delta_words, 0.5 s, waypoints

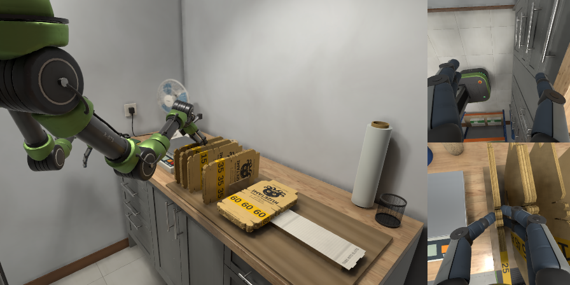R -58 450 1162, 49 82 28, 59 -8 -80, 6, tips 0 -12 145, 12 11 146, -12 11 146. L -629 611 1317, 1 100 3, 85 -2 52, 126, tips 0 75 145, 12 -74 147, -12 -74 147. Base. Camera 1538, 0 36 93, 100 0 0

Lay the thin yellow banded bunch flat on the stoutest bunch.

R up 35 close 6t500524487i500481491m500482492 L right 0 B500500500
